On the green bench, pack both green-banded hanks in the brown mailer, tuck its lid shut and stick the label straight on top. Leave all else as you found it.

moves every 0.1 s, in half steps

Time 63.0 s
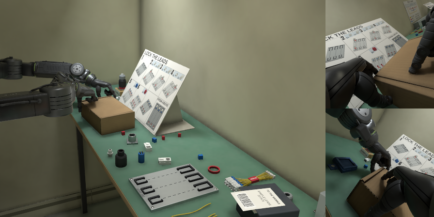C521 R420634596510595530565471570056t513494605i513589604m505536563r492534555l482533550e419591492 L439637620537589472408539503033t513492605i512430606m505463562r492466555l482467550e329602621

Ri500491503
Ri499490503
Ri499489503
Ri499488503
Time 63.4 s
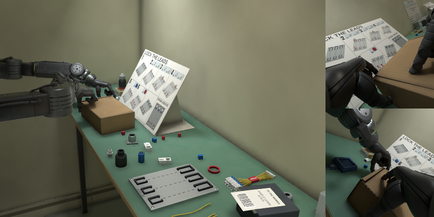C521 R420634596510595531565470570056t513494605i513588604m505537563r492534555l482533550e419591492 L439637620537589472408539503033t513492605i512430606m506463562r492466555l482467550e329602621

Ri500488503
R497498497i500487503 L498492499
R497476497i500487503 L494472506500496500500
R498450493502502501500t500503500i500493502 L488448515500490500500t500497500i500501500
R507420481510504497500t500508500i500494500 L478422520499484502500t500491500i500507500
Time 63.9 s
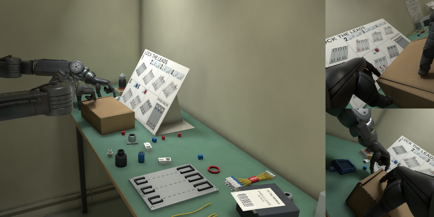C521 R420631596510595531565470570051t513495605i513579607m505537563r492534555l482533550e419590492 L439634621537589473408539502033t513492605i512430606m506463562r492466555l482467550e328600621

R519404462518508491500t500511500i500495499e520460460 L462408523501478504500t500488500i500510500
R538408433524512487500t500510500i500493499e533462425 L429414522501470509500t500489500i500511500
R556426407526512486500t500510499i500491499 L397430521500466511500t500494500e395440521
R571448387525512488500t500510500i500490500 L372448521500466513500t500497500i500506500e374456515
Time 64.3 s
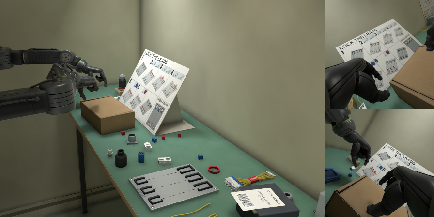C521 R427617586518589541567458561032t513509605i513570605m505537563r492534555l482533550e424584483 L427620626537590479407535486015t513480605i512442606m506463562r492466555l482467550e318591624

R578464379523510489500t500509500i500489500 L366458519498470512500t500500499i501504499e375468507
R582480374522510491500t500508500i500495500 L381466518499476510500t500494499i501508498m500500499r500500499l500500499
R583490372520510490500t500502500i500495500 L406472514499482508500t500498500i500501500m499500500r500500501l500501500
R585496371518508491500t500502500i500498500 L440480509r500500501
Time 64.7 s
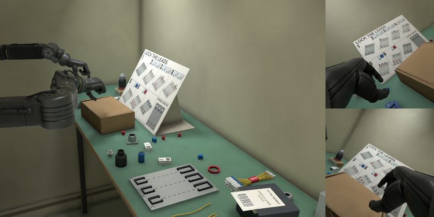C521 R440613568525582551567447552021t513516605i513562605m505537563r492534555l482533550e429586462 L410615629536592484409531474009t513477604i513447605m505463562r492466555l482467550e299587625

R585500371518508491500t500501499i500495499e498530360 Lm500500501r500500501
R586504369516508491500t501508498i501491498m500500498r500500498l500500499e487526362 Le494504500
R583506370516508491500t500502500i500498500m500500499r499500500l500500501e478526369
R583506370515508493500t500505500i500496500m500500499r500500499l500500499e469526375
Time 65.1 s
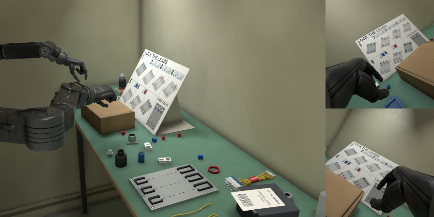C521 R452613551531577556567441545013t513521603i513556604m505536561r492534554l482533549e428591439 L407614629535592484409530473010t513477605i513445606m506463563r492466556l482468550e296587625

R581506371515508493500t499497501i499505501m500500501r500500501l500500501e463524381
R583506370515508493500e457522387 Le506496500
R583506370515508493500e452520394
R583504370515506493500e449518404
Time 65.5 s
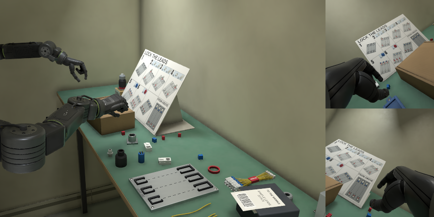C521 R467614529537570561566434536018t512518604i513560605m505536562r492534555l482533550e422594421 L407614629535592484409530473010t513477605i513445606m506463563r492466556l482468550e296587625

R581502370515506493500
R579502371516506491500
R579500371516508491500
R579496371516508491500
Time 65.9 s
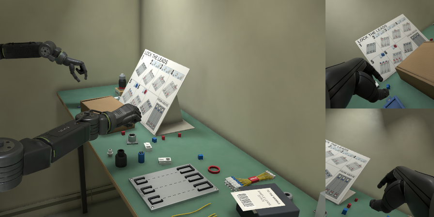C521 R478614511541564565564429529018t512518604i513560605m505536562r492534555l482533550e413597408 L407614629535592484409530473010t513477605i513445606m506463563r492466556l482468550e296587625

R579492371516508491500
R578486373516508491500
R575482376516510491500
R563482391515508493500
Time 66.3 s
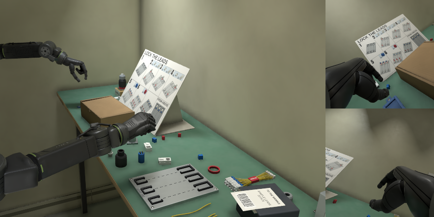C521 R492611489547555569561423519018t512518604i513560605m505536562r492534555l482533550e407602401 L407614629535592484409530473010t513477605i513445606m506463563r492466556l482468550e296587625

R550484411513508494500
R531490441
hold
hold
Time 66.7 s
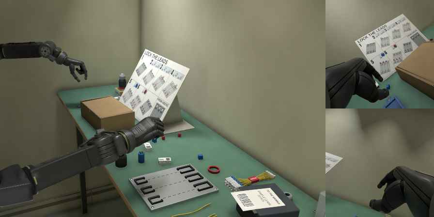C521 R497610480550551570560421514018t512518604i513560605m505536562r492534555l482533550e404609400 L407614629535592484408530473010t513477605i513445606m506463563r492466556l482468550e296587625

hold
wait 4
R497498501
hold
L497500501
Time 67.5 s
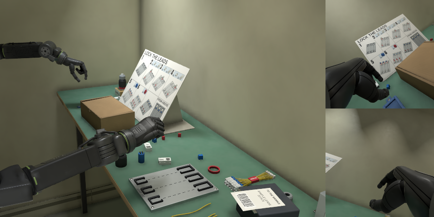C521 R498610480550550570560421514018t512518604i513560605m505536562r492534555l482533550e404610400 L407614629535592484408530473010t513477605i513445606m506463563r492466556l482468550e296587625

hold
hold
L498498499
hold
hold
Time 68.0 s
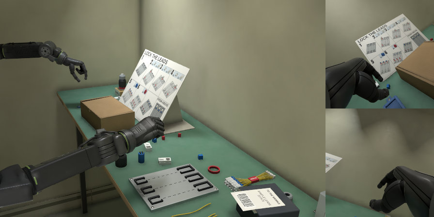C521 R498610480550551570560421514018t512518604i513560605m505536562r492534555l482533550e404610400 L407614629535592484409530473010t513477605i513445606m506463563r492466556l482468550e296587625

B503496500
B510487501
B519474502
B527463502
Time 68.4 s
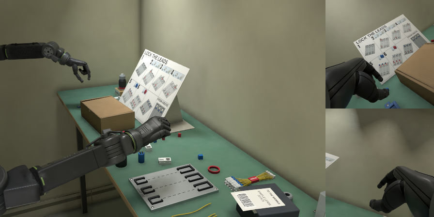C521 R505609478550551570560421514018t512518604i513560605m505536562r492534555l482533550e410610398 L414614626535592484409530472010t513477605i513445606m506463563r492466556l482468550e302587622

B533456502
B535453502
B534455502
B529461502
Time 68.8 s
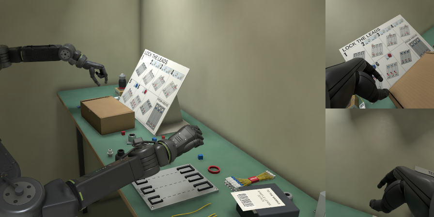C521 R527610468550551571560421514018t512518604i513560605m505536562r492534555l482533550e431610388 L435614616535593485409530472010t513477605i513445606m506463563r492466556l482468550e321587611

B521472502
B511485501
hold
hold
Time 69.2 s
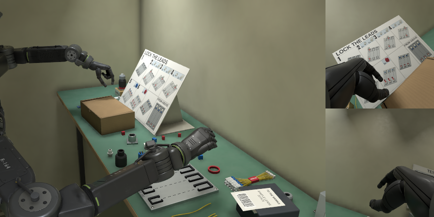C521 R532609465549550571560421514018t512518604i513560605m505536562r492534555l482533550e440609384 L440614613535592485409530472010t513477605i513445606m506463563r492466556l482468550e329587607

hold
hold
hold
hold
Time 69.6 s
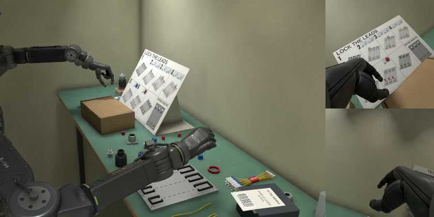C521 R533610465549551571560421514018t512518604i513560605m505536562r492534555l482533550e439610384 L441614613535592485409530472010t513477605i513445606m506463563r492466556l482468550e329587607

hold
hold
hold
hold
R503498473t500501500
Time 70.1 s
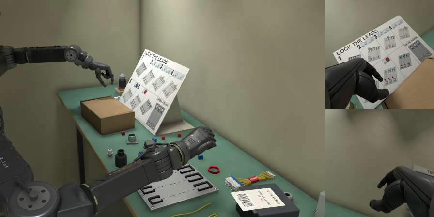C521 R532610465549551571560421514018t512518604i513560605m505536562r492534555l482533550e439610384 L440614613535592485409530472010t513477605i513445606m506463563r492466556l482468550e329587607

R508494446t501506499i501495499r500500499l500500499
R514492412t500502500i500498500r500501500l500499500
R518490388t500504500i500497500r500500499l501500500
R521490374t500507499i500494499m500500498r500500498l500500499
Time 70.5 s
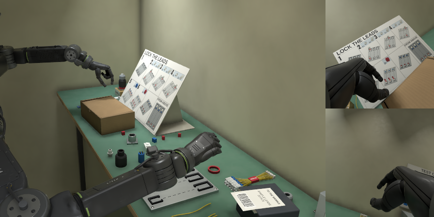C521 R535608452549551571560421515013t513522604i513558605m505536562r492534555l482533550e436613382 L440614613535592484409530472010t513477605i513445606m506463563r492466556l482468550e329587607

R523490366t500499500i500501500m500500501r500500501l500501500
R523490366m500500501r500500501l500500501
R522490370l500500501
R518490388e497504501
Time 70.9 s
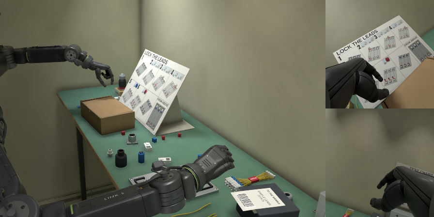C521 R539607432549551571560421515014t513521604i513559605m505536563r492534556l482533550e433615380 L440614613535592485409530472010t513477605i513445606m506463563r492466556l482468550e329587607

R514492410
R509494444
R504496470
hold
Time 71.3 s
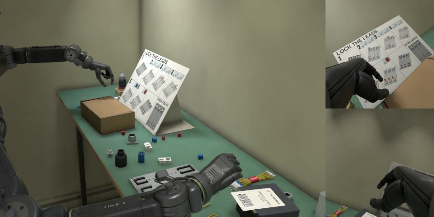C521 R540606423549550571560421515015t513520604i513559605m505536563r492534556l482533550e434615381 L440614613535592485409530472010t513477605i513445606m506463563r492466556l482468550e329586607

hold
hold
hold
R495526502
R492554504500502500500
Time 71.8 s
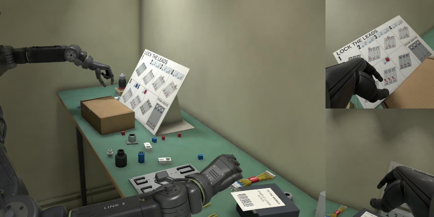C521 R541607422549550571560421515015t513520604i513559605m505536563r492534556l482533550e433615381 L440614613535592485409530472010t513477605i513445606m506463563r492466556l482468550e329586607

R491588507
R495606509500504500500
R509606510
R524592510
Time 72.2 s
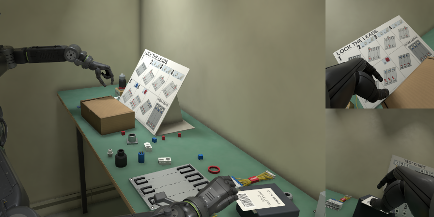C521 R540622424550550570560421513015t513520604i513559605m505536563r492534556l482533550e432624384 L440614613535592485409530472010t513477605i513445606m506463563r492466556l482468550e329586607

R538564511
R542538513
R544516513
R541504510
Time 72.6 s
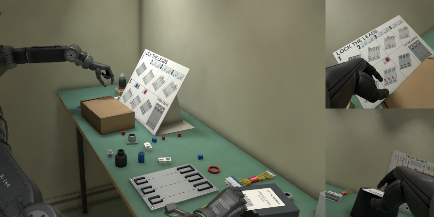C521 R548630425550550570560421513015t513520604i513559605m505536563r492534556l482533550e438627393 L440614613535592485409530472010t513477605i513445606m506463563r492466556l482468550e329586607

R529500508
hold
hold
Rt500503500i500498500
Rt500505500i500496500
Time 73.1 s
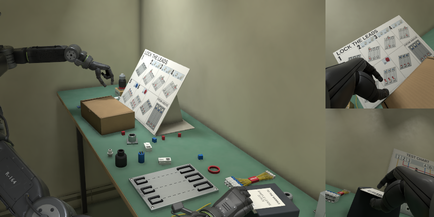C521 R551630426551550570560421513014t513521604i513559605m505536563r492534556l482533550e442625397 L440614613535592485409530472010t513477605i513445606m506463563r492466556l482468550e329586607

hold
Rt500504500i500496500
R498498499t500503500i500496500
Rt500503500i500496500
